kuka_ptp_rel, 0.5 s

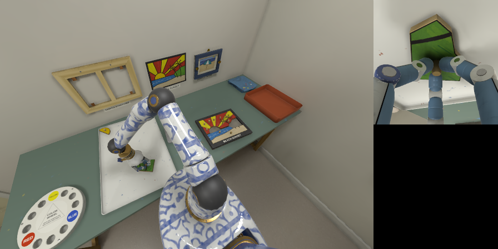R joints 1 59 47 107 -58 61 134, 398 184 33, -12 -26 -96, 58 -80 15, 10, tips 0 -12 147, 12 7 147, -12 7 148. Torso joints 581. Base. Head -29 51. Camera 6 114 800, 55 -31 -78, -48 -87 0

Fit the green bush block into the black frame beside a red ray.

PTP_REL {A1 0.13, A2 -0.53, A3 0.26, A4 0.30, A5 0.37, A6 0.14, A7 -0.07}
GRIP(0.0)
SET_thumb({thumb_x 0.0, thumb_y 5.5, thumb_z -4.0})
SET_index({index_x -12.4, index_y -7.1, index_z -7.1})
SET_middle({middle_x 13.7, middle_y -7.2, middle_z -7.1})
